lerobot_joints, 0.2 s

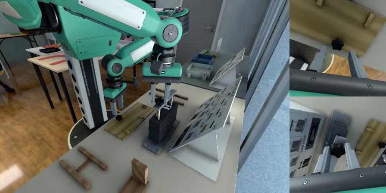R joints 110 19 -121 87 -69 68 109, 635 -80 206, 0 0 -100, -77 -64 0, 29. L joints 89 0 -112 101 -95 69 124, 425 -108 71, 0 0 -100, 38 -92 0, 45. Torso joints 570. Base. Camera 875 -399 462, -59 61 -53, 72 70 1
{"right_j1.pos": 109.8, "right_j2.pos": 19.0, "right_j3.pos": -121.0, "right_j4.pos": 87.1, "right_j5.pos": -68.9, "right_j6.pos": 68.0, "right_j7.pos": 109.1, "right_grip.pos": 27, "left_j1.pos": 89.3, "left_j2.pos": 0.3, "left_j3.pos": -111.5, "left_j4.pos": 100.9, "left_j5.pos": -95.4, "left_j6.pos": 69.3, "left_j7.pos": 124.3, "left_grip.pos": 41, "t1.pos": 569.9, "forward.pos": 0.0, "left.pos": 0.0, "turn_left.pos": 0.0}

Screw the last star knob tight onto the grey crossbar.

{"right_j1.pos": 112.2, "right_j2.pos": 17.5, "right_j3.pos": -124.9, "right_j4.pos": 87.1, "right_j5.pos": -65.4, "right_j6.pos": 65.3, "right_j7.pos": 137.9, "right_grip.pos": 21, "left_j1.pos": 86.7, "left_j2.pos": -0.4, "left_j3.pos": -113.6, "left_j4.pos": 99.2, "left_j5.pos": -97.8, "left_j6.pos": 67.6, "left_j7.pos": 124.5, "left_grip.pos": 41, "t1.pos": 569.2, "forward.pos": 0.0, "left.pos": 0.0, "turn_left.pos": 0.0}
